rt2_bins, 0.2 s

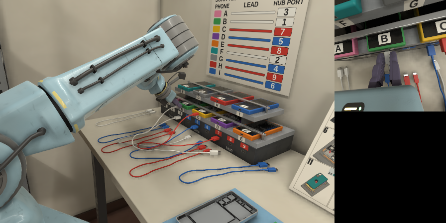R 776 -45 912, 60 -43 -67, -58 -81 0, 11. Base. Camera -95 -330 1213, 88 33 -34, 37 -93 3

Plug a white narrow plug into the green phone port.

0 131 126 128 129 128 128 230 128 128 128
